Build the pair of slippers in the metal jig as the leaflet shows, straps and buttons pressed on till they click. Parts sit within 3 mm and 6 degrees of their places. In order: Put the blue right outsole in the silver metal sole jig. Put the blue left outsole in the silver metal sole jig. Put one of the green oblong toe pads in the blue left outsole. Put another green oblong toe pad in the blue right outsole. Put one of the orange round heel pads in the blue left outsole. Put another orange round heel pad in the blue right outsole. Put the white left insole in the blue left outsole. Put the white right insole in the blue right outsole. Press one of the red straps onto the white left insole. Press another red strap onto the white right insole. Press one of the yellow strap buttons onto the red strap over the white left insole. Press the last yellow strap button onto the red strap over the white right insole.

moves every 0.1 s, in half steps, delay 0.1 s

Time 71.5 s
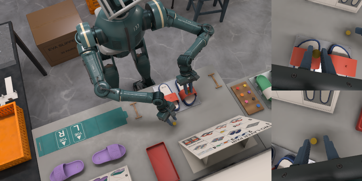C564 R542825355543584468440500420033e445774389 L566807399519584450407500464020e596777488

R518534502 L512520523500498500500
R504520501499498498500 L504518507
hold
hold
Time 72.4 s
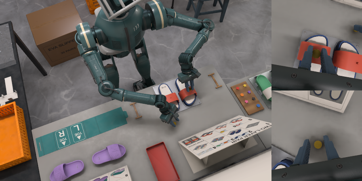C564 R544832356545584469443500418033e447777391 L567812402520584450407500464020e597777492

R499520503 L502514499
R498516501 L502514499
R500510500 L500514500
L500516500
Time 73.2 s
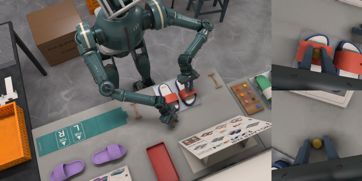C564 R544836356545584469443500418033e447779392 L567815402520583448407500464020e596778493

L500500500
hold
hold
R500500500500498500482 L500500500502500499510
hold
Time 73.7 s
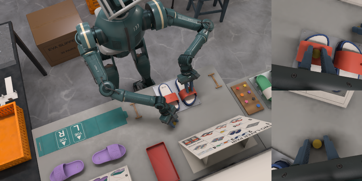C564 R544836356545584469443500418033e447779392 L567815402520584449407500464021e596778493

L500500500500500500500
hold
hold
hold
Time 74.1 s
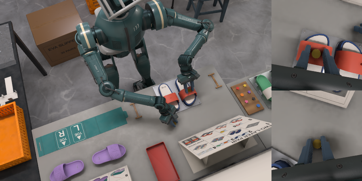C564 R544836356545584469444500417020e447779392 L567815402520584449407500464030e596778493

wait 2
R500480500 L500480500500500500540
R499458504 L500458500500500500540
R497436522500498500500 L503432501500496500540
R493430547501494502500 L508418506501492502540
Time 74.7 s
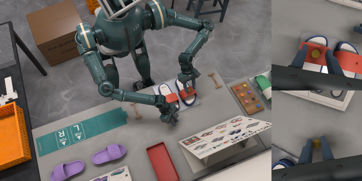C564 R544831357545584469444500417020e447778391 L567810402520584449407500463048e597777492

R490430571501490502500 L533420516503488501540
R488438589500488500500 L563434529503486501540
R487446599502488499500 L583452539503484501540
R488452601503488501500 L591464543503484501500
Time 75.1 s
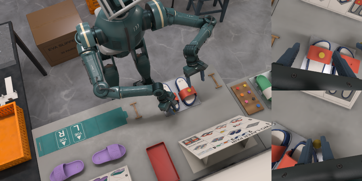C564 R541815375548584473450500413020e440772387 L579793407525585453411500454088e599768497

R487464593501490502500 L593474544503484501500
R489478580501492502500 L593482544503484501500
R493500553500494500500 L583492539503488501500
R499516528 L568504532500490500500
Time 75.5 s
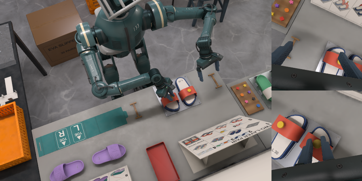C564 R539810390549584475455500411020e440770386 L595790415528586457416500445110e600761508

R499518511 L543516521500494500500
L521522512500496500500
L506516504
hold
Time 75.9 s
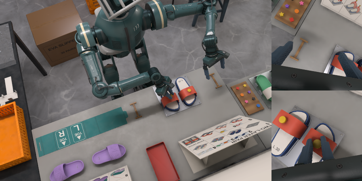C564 R539812392549584476456500410020e440772387 L603793419529586458419500442110e598756516

L500502500
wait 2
R504506499
R506510498
R506514498
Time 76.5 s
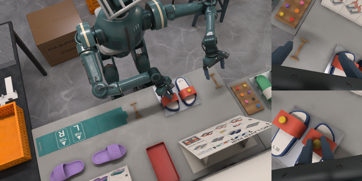C564 R539813392549584476456500410020e440772387 L603793419530586458419500442110e598756516

R502514499
R500514500
R500514500
R500514500
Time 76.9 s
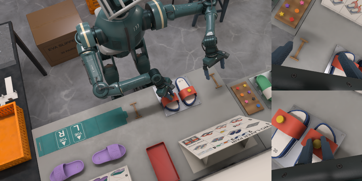C564 R540816392549584476456500410020e440774387 L603793419530586458419500442110e598756516

R498514501501500502500
R498516501
hold
R500506500
R500500500
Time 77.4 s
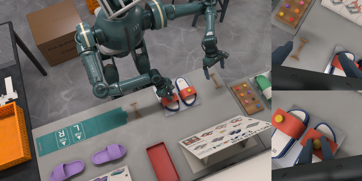C564 R540816392549584476456500410020e440774388 L603793419530586458419500442110e598756516

hold
hold
R500500500500500500510
hold
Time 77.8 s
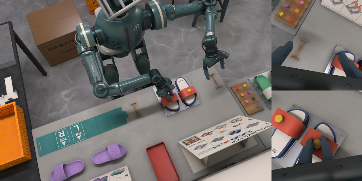C564 R540816392549584476456500410020e441774388 L603793419530586458419500442110e598756516

hold
hold
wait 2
R500480500500500500540
R496462499500500500540
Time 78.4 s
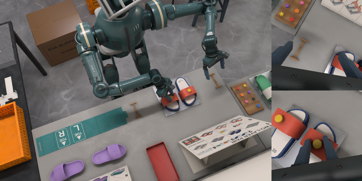C564 R540816392548584476456500410030e441773387 L603793419530586458419500442110e598756516

R481444500500502500540e487468487
R461438498500504500540e473460482
R437442496501506502540e451468479
R416456495501508502540
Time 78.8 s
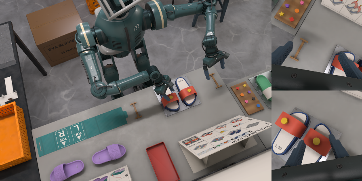C564 R535805392548584475454500411066e435766384 L603793419530586458419500442110e598756516

R405466494503510501539
R403472495503510501500
R401474496501510502500
R401474496501510504500
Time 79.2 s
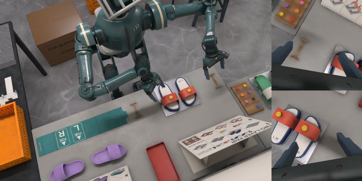C564 R515797391546585473449500414102e418764381 L603793419530586458419500442110e598756516

R401474496501510504500
R399476496501510502500
R399480496503510501500
R401482496503510501500
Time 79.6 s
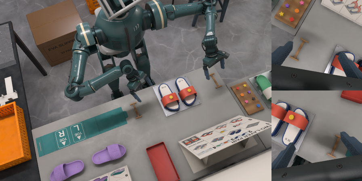C564 R495792390543585470443500418110e400762383 L603793419530586458419500442110e598756516

R412490496501508504500
R427502497501506502500e424492526
R453514497501504502500
R474520498
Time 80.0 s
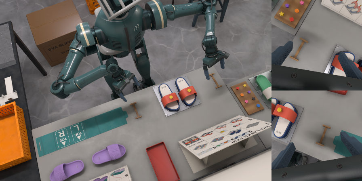C564 R478790389541586468438500421110e384761387 L603793419530586458419500442110e598757516

R492514501
R498506501
hold
hold
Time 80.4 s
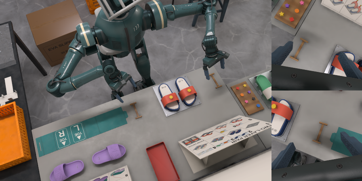C564 R476793389540586468438500422110e383762388 L603793419530586458419500442110e598757516

hold
hold
hold
hold
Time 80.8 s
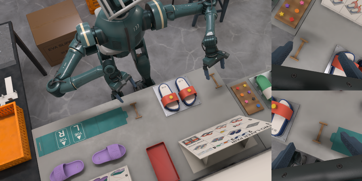C564 R476793389540586468438500422110e383762388 L603793419530586458419500442110e598757516

hold
hold
